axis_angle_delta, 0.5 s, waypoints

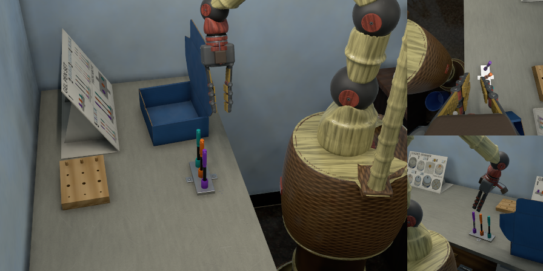R 398 -45 257, -9 40 -91, 97 25 1, 27. Base. Camera 367 1310 1193, 5 -79 -61, -100 -6 0

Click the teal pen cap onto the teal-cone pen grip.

position: -0.2 0.1 0.0; rotation: 0.39 -0.58 0.72 0.1
